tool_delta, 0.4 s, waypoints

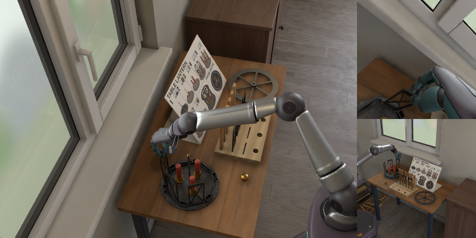R -141 1438 1032, 0 100 0, -95 0 32, 0, tips 15 39 124, 24 53 126, 6 54 125, -10 43 56, -22 42 51. Base. Camera 1631, -4 77 64, 100 5 0

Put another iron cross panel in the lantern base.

R500499505500500500500t502514495i498493498m500494497r500500500l500500500 B500500500
